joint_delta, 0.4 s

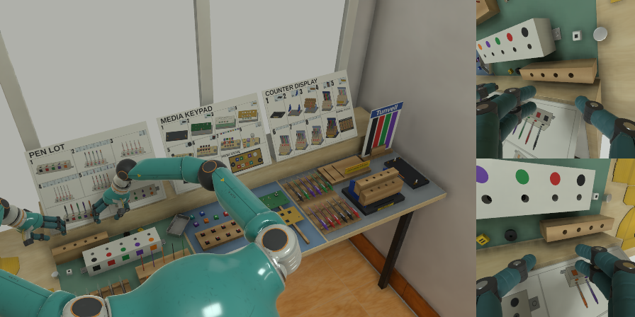R joints 106 20 -90 53 -70 54 137, 609 111 132, 17 40 -90, -7 92 39, 50, tips 0 -34 146, 12 33 147, -12 33 147. L joints 92 69 -89 68 133 -60 -98, 603 290 139, 16 -50 -85, 26 85 -45, 49, tips 0 34 145, 12 -33 147, -12 -32 146. Torso joints 462. Base. Camera -550 163 1259, 70 -34 -63, -43 -90 0

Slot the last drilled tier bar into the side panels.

R500502500502500499501500t500500500i500500500m500500500 L501500500502499501501501t500500500i500501500m500500500 B501507500
